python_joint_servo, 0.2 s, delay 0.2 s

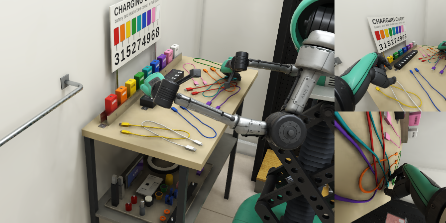R joints -2 8 -27 108 -53 -97 23, 368 -252 16, -25 -69 -68, 94 -33 -1, 14, tips 15 27 125, 15 67 125, 6 44 74, -10 40 66, -21 39 60. L joints 7 29 22 96 90 -82 -36, 458 303 163, 7 -61 -79, -79 45 -42, 14, tips 15 -26 125, 15 -67 125, 6 -44 75, -10 -40 66, -22 -39 59. Torso joints 309. Base. Camera 1 1328 744, 34 -80 -50, -91 -42 4
right.servo_j([-0.041, 0.142, -0.474, 1.886, -0.918, -1.690, 0.394])
right.gripper.move(0.014)
right.move_thumb(0.015, 0.027, 0.125)
right.move_index(0.015, 0.067, 0.125)
right.move_middle(0.006, 0.044, 0.074)
right.move_ring(-0.010, 0.040, 0.066)
right.move_little(-0.021, 0.039, 0.060)
left.servo_j([0.126, 0.513, 0.382, 1.673, 1.571, -1.425, -0.624])
left.gripper.move(0.014)
left.move_thumb(0.015, -0.026, 0.125)
left.move_index(0.015, -0.067, 0.125)
left.move_middle(0.006, -0.044, 0.075)
left.move_ring(-0.010, -0.040, 0.066)
left.move_little(-0.022, -0.039, 0.059)
torso.move(0.309)
base.move(0.000, 0.000, 0.000)

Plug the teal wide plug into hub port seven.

right.servo_j([-0.042, 0.140, -0.469, 1.865, -0.909, -1.672, 0.412])
right.move_middle(0.006, 0.043, 0.075)
right.move_ring(-0.010, 0.040, 0.067)
right.move_little(-0.021, 0.039, 0.059)
left.servo_j([0.129, 0.513, 0.379, 1.671, 1.569, -1.424, -0.623])
left.move_thumb(0.015, -0.026, 0.124)
left.move_middle(0.006, -0.043, 0.074)
left.move_little(-0.021, -0.039, 0.059)
